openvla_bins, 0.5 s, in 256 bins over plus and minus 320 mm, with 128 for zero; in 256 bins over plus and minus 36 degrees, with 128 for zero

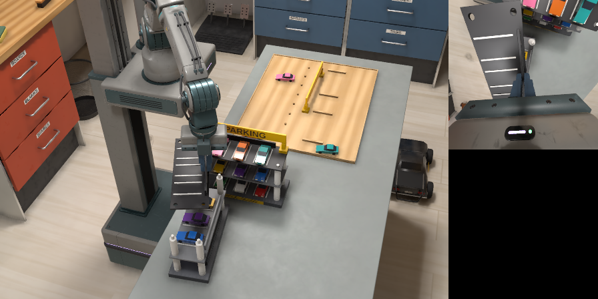R -47 42 1389, 2 74 67, 100 -2 0, 4. Base. Camera 2041, -4 -74 -67

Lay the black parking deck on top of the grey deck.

117 153 133 129 155 156 0 128 128 128
